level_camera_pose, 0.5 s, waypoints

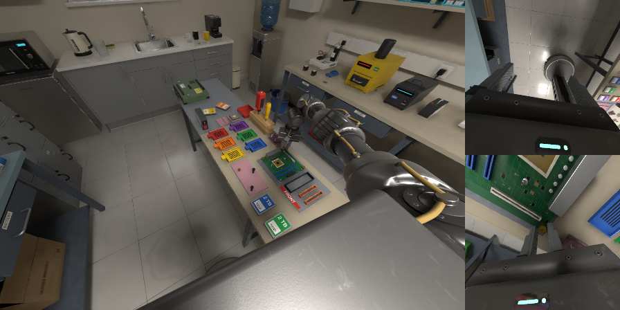R 304 662 617, 0 100 0, -96 0 27, 21. L -549 266 155, 0 100 0, 92 0 39, 110. Base. Camera 704, 0 77 64, 100 0 0
R576666404500600500404500527021 L363567289500600500592500539110 B500500500

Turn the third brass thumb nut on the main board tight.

R576666404500600500433500426021
